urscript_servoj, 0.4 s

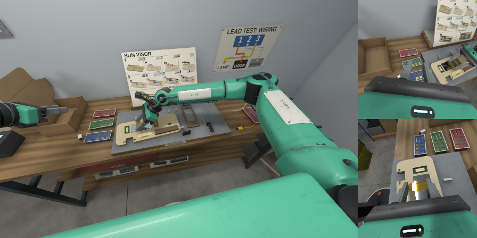R joints 86 22 -100 95 -71 38 -34, 561 108 81, -5 72 -70, 100 7 0, 49. L joints 104 88 -99 127 76 -42 -159, 558 365 239, 73 -34 -59, -42 -91 -1, 30. Torso joints 622. Base. Head -12 48. Camera 132 -14 561, 65 -14 -74, -20 -98 0
servoj([1.4952, 0.3916, -1.7401, 1.6591, -1.2339, 0.6568, -0.5999]) # right
rq_move(141) # right
servoj([1.8227, 1.5421, -1.7282, 2.2182, 1.3315, -0.7374, -2.7837]) # left
rq_move(186) # left
set_torso([0.622])
set_base([0.000, 0.000, 0.0000])
set_head([-0.2053, 0.8360])

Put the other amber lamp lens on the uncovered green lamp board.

servoj([1.4975, 0.2262, -1.7417, 1.5131, -1.2140, 0.6540, -0.5877]) # right
rq_move(165) # right
servoj([1.8268, 1.5404, -1.7246, 2.2195, 1.3349, -0.7434, -2.7823]) # left
set_torso([0.620])
set_base([0.000, 0.000, -0.0003])
